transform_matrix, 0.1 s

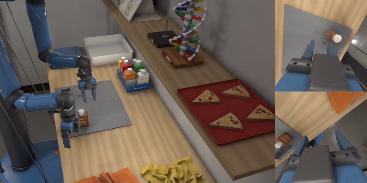R 439 -299 195, 0 0 -100, 0 -100 0, 94. L 412 36 161, 16 -20 -97, -80 -60 -1, 46. Base. Camera 869 -1129 1133, -12 80 -59, 98 18 4
right matrix: 1.000 0.000 -0.001 0.439 0.000 -1.000 -0.001 -0.299 -0.001 0.001 -1.000 0.195; gripper: 0.094
left matrix: 0.578 -0.800 0.160 0.412 -0.775 -0.600 -0.198 0.036 0.255 -0.009 -0.967 0.161; gripper: 0.046
base: 0.000 0.000 0.000

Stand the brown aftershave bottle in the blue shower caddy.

left matrix: 0.462 -0.878 0.124 0.391 -0.848 -0.479 -0.228 -0.002 0.259 0.000 -0.966 0.157
